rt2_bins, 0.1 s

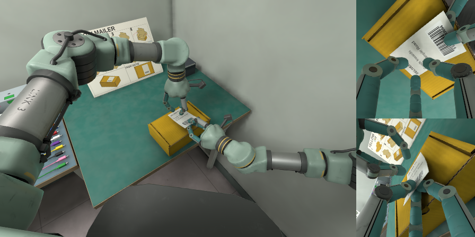R 525 10 893, 67 70 -24, -17 -17 -97, 0, tips 0 -8 147, 6 4 146, -5 4 146. L 577 68 913, -5 -5 -100, -80 -59 7, 28, tips 0 22 146, 19 -11 147, -19 -11 147. Base. Head 7 50. Camera 103 9 1422, 64 8 -77, 13 -99 0

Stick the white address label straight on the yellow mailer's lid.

0 128 128 128 128 128 128 255 128 128 128 128 128 128 128 128 128 128 128 125 128 128 128 205 128 128 128 128 128 128 128 128 128 128 128 128 128 128
